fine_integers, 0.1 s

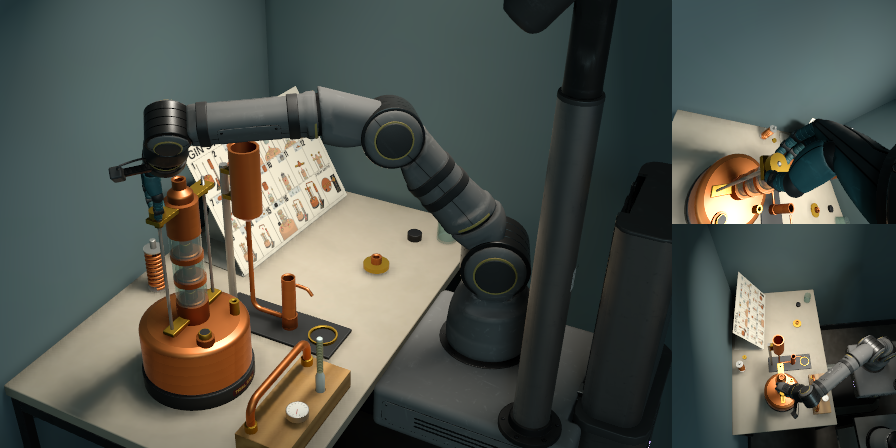R 571 165 1128, 0 1 -100, 75 -66 0, 20, tips 14 23 104, 18 56 105, 3 55 105. Base. Camera -235 1093 1841, 39 -75 -53, -89 -46 0
57061,16500,112800,-28579,-12857,-92,2000,1439,2290,10350,1787,5617,10533,345,5481,10496,0,0,0

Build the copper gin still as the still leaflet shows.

57122,16506,112833,-26139,-17283,-62,694,1439,2190,10350,1787,5717,10533,345,5581,10496,2,9,1
